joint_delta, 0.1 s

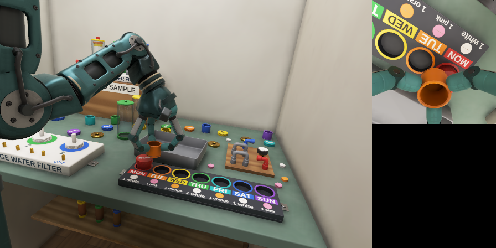R joints 15 -12 127 -38 -100 -118, 290 -125 74, 0 1 -100, -2 100 1, 32, tips 0 -24 135, 21 12 135, -21 12 135. Torso joints 783. Base. Camera -192 -297 317, 93 18 -31, 22 -97 9

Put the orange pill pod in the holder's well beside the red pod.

R544509447504547511486t500510494i483490489m518490488 B500500500
